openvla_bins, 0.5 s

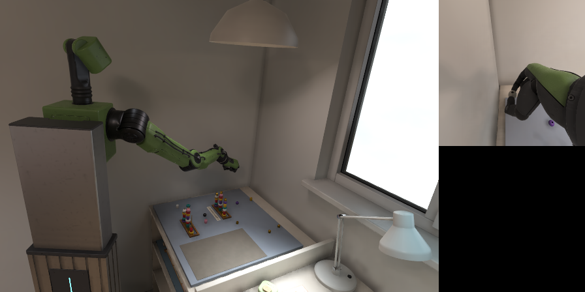R 69 151 1662, -10 63 77, 99 -1 13, 5, tips 18 32 107, 18 60 108, 7 44 66, -10 42 59. Base. Camera 1624, 7 -94 -33

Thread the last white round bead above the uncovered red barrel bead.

130 92 115 128 128 128 5 128 128 128 128 128 128 128 128 128 128 128 128 128 128 128
